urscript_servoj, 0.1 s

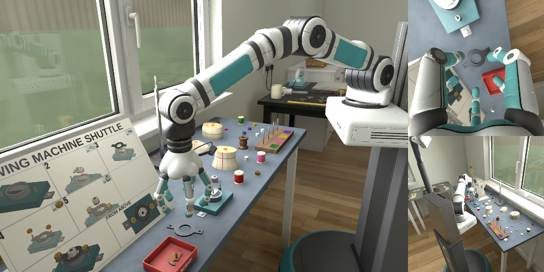R joints -41 62 53 0 65 -43, 598 473 87, 0 0 -100, 10 100 0, 78, tips 0 -47 147, 45 -14 147, 27 38 147, -28 38 147, -44 -14 147. Torso joints 637. Base. Camera 403 1086 506, 20 -91 -35, -98 -20 -3
servoj([-0.7199, 1.0796, 0.9278, 0.0028, 1.1291, -0.7541])
rq_move(128)
set_thumb([0.000, -0.047, 0.147])
set_index([0.045, -0.014, 0.147])
set_middle([0.027, 0.038, 0.147])
set_ring([-0.028, 0.038, 0.147])
set_little([-0.044, -0.014, 0.147])
set_torso([0.637])
set_base([0.000, 0.000, 0.0000])

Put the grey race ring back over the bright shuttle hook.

servoj([-0.7196, 1.0879, 0.9266, 0.0028, 1.1217, -0.7547])
set_middle([0.028, 0.038, 0.147])
set_little([-0.045, -0.014, 0.147])
set_base([0.000, 0.000, -0.0001])
